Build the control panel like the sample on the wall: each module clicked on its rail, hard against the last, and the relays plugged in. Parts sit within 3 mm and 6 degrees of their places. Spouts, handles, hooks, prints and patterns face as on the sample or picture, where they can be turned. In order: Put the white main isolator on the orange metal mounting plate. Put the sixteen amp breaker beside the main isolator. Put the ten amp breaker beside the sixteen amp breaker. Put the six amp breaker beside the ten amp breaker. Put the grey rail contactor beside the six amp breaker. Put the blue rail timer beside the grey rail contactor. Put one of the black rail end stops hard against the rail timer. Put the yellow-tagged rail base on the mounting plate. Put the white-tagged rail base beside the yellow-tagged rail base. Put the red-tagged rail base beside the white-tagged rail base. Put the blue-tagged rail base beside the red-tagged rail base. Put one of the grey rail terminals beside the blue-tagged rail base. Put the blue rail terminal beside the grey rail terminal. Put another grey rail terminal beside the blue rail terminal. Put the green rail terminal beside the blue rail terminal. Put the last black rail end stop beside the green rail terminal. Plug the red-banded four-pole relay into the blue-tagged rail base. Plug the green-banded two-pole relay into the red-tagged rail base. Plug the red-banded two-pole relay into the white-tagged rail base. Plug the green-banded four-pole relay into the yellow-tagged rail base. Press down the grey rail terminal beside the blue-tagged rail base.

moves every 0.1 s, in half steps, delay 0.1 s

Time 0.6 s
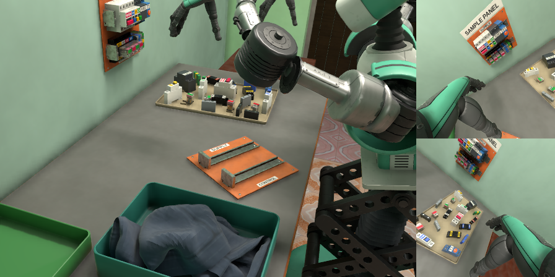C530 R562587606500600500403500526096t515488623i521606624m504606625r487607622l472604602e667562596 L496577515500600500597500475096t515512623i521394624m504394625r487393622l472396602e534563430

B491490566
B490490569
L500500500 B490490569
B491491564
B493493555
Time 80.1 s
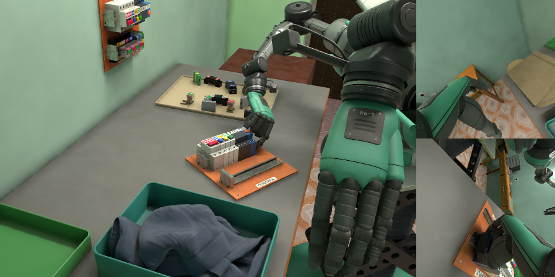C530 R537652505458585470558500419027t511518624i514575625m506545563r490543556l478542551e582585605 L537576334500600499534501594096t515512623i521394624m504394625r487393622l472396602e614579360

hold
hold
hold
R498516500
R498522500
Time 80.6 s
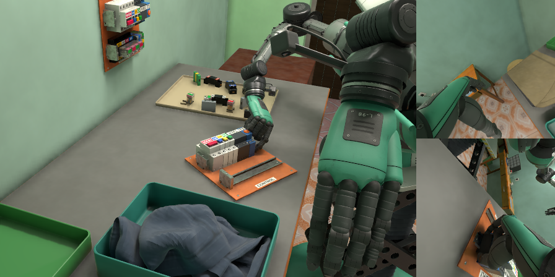C530 R537653504458585469558499419027t511518624i514575625m506545563r490543556l478542551e581586604 L537576334500600500534501594096t515512623i521394624m504394625r487393622l472396602e614579360

R498524500
R498526502
R498526502
R498526502
hold
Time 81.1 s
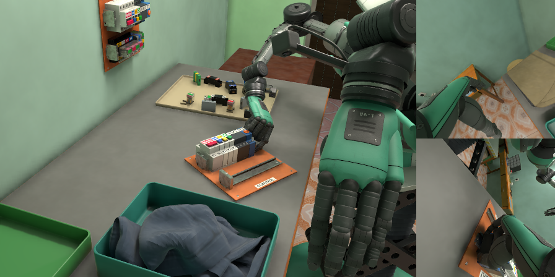C530 R537654504457584468558499419027t511518624i514575625m506545563r490543556l477542551e582586605 L537576334500600500534501594096t515512623i521394624m504394625r487393622l472396602e614579360

hold
R501520504t505525494i504476494l501500500
R503514507t505519496i504481496
R501508504t504515497i503485497
R502502502t503512498i502487498
R502500502t503510499i502489499
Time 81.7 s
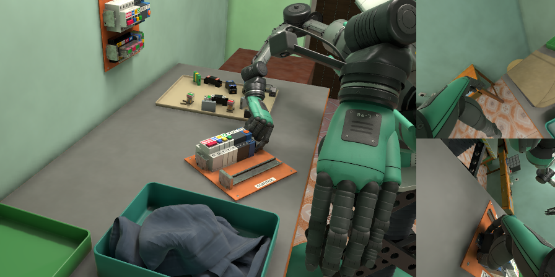C530 R537654505459586469558499419028t513518624i514576625m506545563r490543556l477542551e582586605 L536576334500600500534500594096t515512623i521394624m504394625r487393622l472396602e614579360

R500496502t502508499i502491499l501500500
R500494500t501507499i501492499
R500494500i501492499m500500501r500499501l501500501
R500494500t500506499i501493499m500500502r500499502l501499501
Ri501493499l501499502
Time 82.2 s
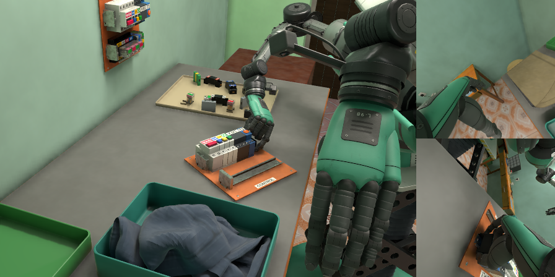C530 R537653505459586470558499419029t514517624i515576625m506545564r490543557l478542552e582586605 L536576334500600500534501594096t515512623i521394624m504394625r487393622l472396602e614579360

Rt500506500m500499502r500499502
Ri500494499m500499502
Rt499505500r500499502l500500501
Rm500500502
R500498500t500507499i501493499
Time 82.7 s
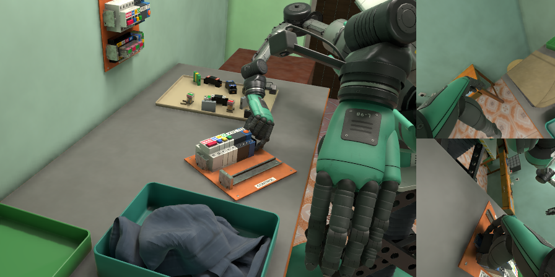C530 R537653505459586470558499419029t513516624i515576625m506544567r490541559l478541554e582586605 L536576334500600500534501594096t515512623i521394624m504394625r487393622l472396602e614579360

R500496500t500508499
R500494502m500500499r500501499
Rl501500499
R500498500i501492499m500500498
hold
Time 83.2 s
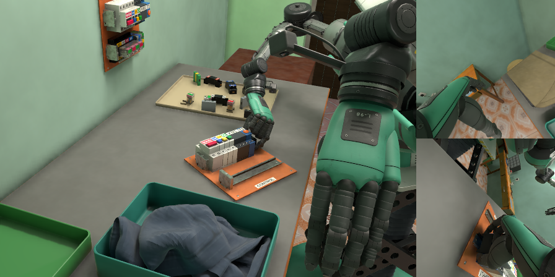C530 R537652505459586470558499419028t513517624i515576625m506544565r490542559l479541553e582585605 L536576334500600500534500594096t515512623i521394624m504394625r487393622l472396602e614579360

hold
hold
R500498500t501508499r500500499
R500494500
R500494500m500501499
R502494500
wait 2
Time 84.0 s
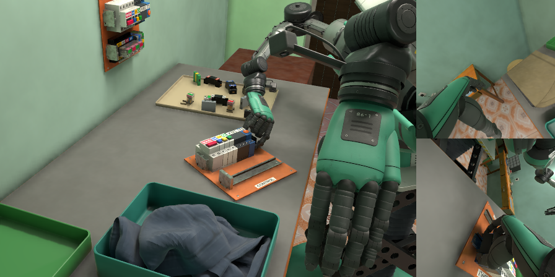C530 R537650505459586470558499419029t513517624i515576625m506545565r490542558l479541553e583585605 L536576334500600500534500594096t515512623i521394624m504394625r487393622l472396602e614579360

hold
hold
R500498500
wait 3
R507498505
R513494510
R511496508e511492506
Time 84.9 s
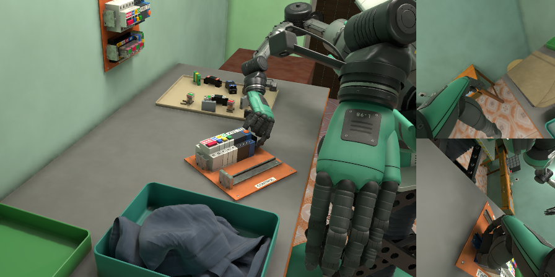C530 R538650506459586470558499419029t513517624i515576625m506545564r490542558l479541553e585586606 L536577334500600500534500594096t515512623i521394624m504394625r487393622l472396602e614579360

Re502490500
hold
hold
hold
hold
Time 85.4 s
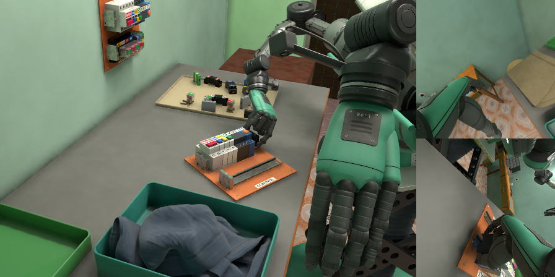C530 R539650506459586470558499419029t513517624i515576625m506545564r490542558l479541553e585584606 L536576334500600500534500594096t515512623i521394624m504394625r487393622l472396602e614579360

R496500497t502510499i500490499l500501499
R491502493500502500500t502514498i501487498m500500499r499501499
R489502490i501486498r499501498
R489502492t501515498l500500499
R491502493498502500500m500500499
R493502495
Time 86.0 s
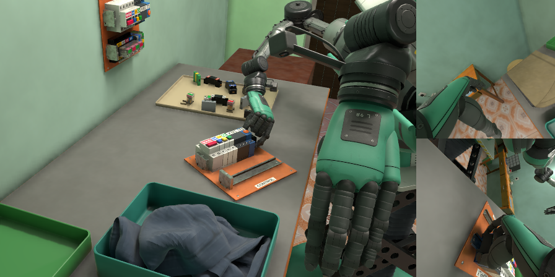C530 R537650505459586470557499418028t514517624i515575625m506545564r490543557l478542551e582584604 L536576334500600500534500594096t515512623i521394624m504394625r487393622l472396602e614579360

R495502495
R492504497
R492510497
R494516497
R496520499
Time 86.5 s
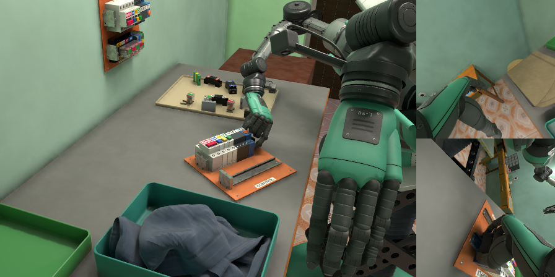C530 R536651504458586469557498418028t514517624i515576625m506545563r489543556l478542551e581584604 L536576334500600499534501594096t515512623i521394624m504394625r487393622l472396602e614579360

R496516499
R498514500
hold
R498508500
R498504500
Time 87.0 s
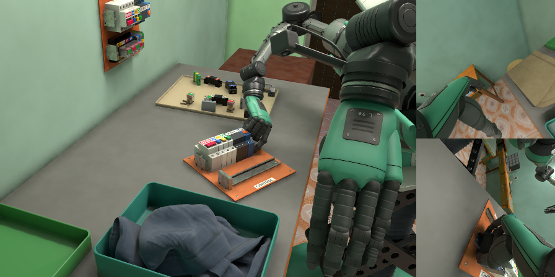C530 R536653504458585469557498418028t513517624i515575625m506545563r489543556l478541551e580585604 L536576334500600500534501594096t515512623i521394624m504394625r487393622l472396602e614579360

R498502500
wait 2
Rt501507499i501493499
Rt500499500i500499500
Ri500501500
Rt500499500i500502500
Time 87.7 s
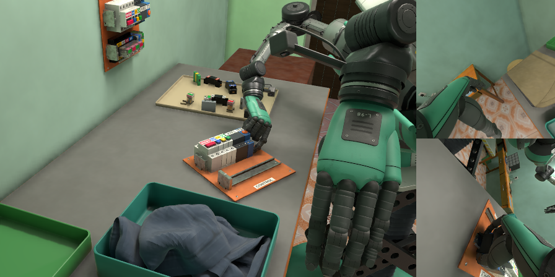C530 R535653504458586470557499418030t513515625i515576626m506545563r489543556l478541551e580585604 L536576334500600500534501594096t515512623i521394624m504394625r487393622l472396602e614579360

R500504500t500499500i500502500
Rt500497500i500503500
Rt501495500i500505500m500499504r500499502l500500503
Rt501496500i500504500m500500506r501498508l500499504
Rm500500506r500499507l501498508
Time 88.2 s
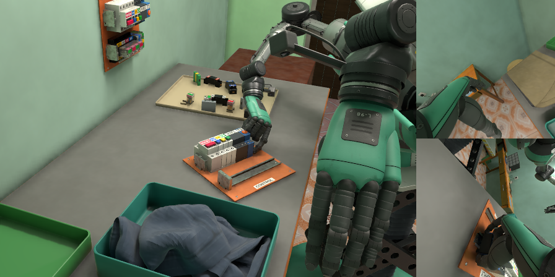C530 R535653504458586470557498418037t514511625i515582626m506544566r490542558l478541553e580585604 L536576334500600500534501594096t515512623i521394624m504394625r487393622l472396602e614579360

Rt501500500m500500506r500499506l502498508
R500498498m500499505r500500506l501500507
R500490498m500499504r500500505l501500506
R498476498r500500503l501500503
R500462500m500500501l500500499
